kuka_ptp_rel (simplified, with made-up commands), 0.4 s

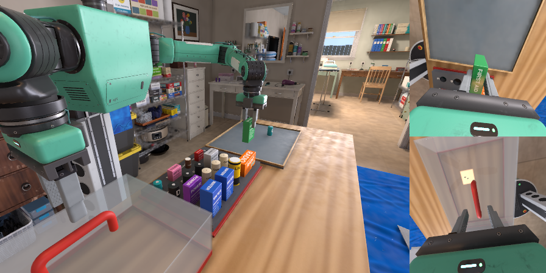R joints 85 97 -87 131 -91 88 -42, 364 -461 409, 0 1 -100, -97 25 0, 46. L joints 86 41 -97 105 84 -82 -40, 562 174 337, 0 1 -100, 97 -26 0, 28. Torso joints 666. Camera 627 -613 608, -29 88 -39, 95 31 -1

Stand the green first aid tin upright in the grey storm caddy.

R: PTP_REL {A1 -0.07, A2 0.00, A3 -0.07, A4 0.04, A5 -0.10, A6 -0.12, A7 0.03}
L: PTP_REL {A1 -2.59, A2 -9.76, A3 0.35, A4 0.78, A5 -2.53, A6 -0.20, A7 11.34}
L: GRIP(22.7)
SET_torso({t1 0.9})
